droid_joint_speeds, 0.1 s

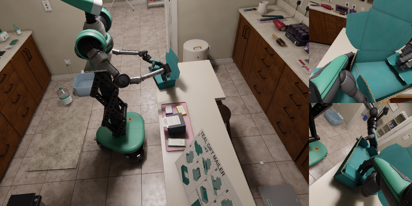R joints 34 26 -37 74 75 -77 -85, 482 -112 936, 14 5 -99, -21 98 2, 39, tips 14 18 125, 24 74 125, 6 70 125, -10 41 65, -21 39 59. L joints -10 12 -13 101 34 -36 35, 441 70 909, 16 -74 -65, -96 -26 5, 96, tips 12 32 110, 22 -125 112, 4 -121 122, -12 -122 112, -28 -119 91. Torso joints 431. Base. Camera 409 -1493 2007, -2 73 -68, 100 -5 -8

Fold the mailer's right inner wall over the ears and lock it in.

[0.00, 0.00, 0.00, 0.01, 0.00, 0.00, 0.00, 0.75, 0.000, 0.000, 0.000, 0.000, 0.000, 0.000, 0.000, 0.000, 0.000, 0.000, 0.000, 0.000, 0.000, 0.000, 0.000, -0.05, 0.00, -0.05, -0.05, -0.01, 0.29, -0.13, 0.00, -0.019, 0.025, -0.019, -0.009, -0.012, -0.011, 0.000, 0.000, 0.000, 0.000, 0.000, 0.000, 0.000, 0.000, 0.000, 0.000, 0.000, 0.000, 0.00]
